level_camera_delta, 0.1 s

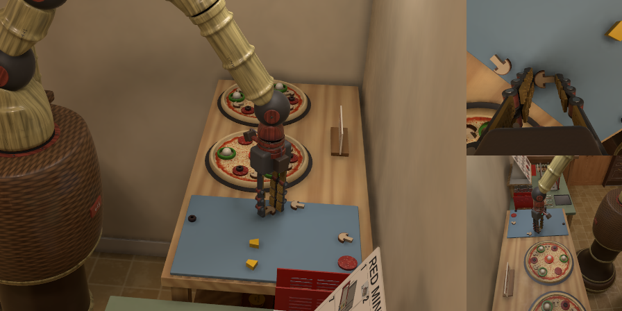R 85 1008 1280, 0 100 0, -77 0 -63, 37. Base. Camera 1042, 0 56 83, 100 0 0

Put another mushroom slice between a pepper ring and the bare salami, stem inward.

R500500500500500500496
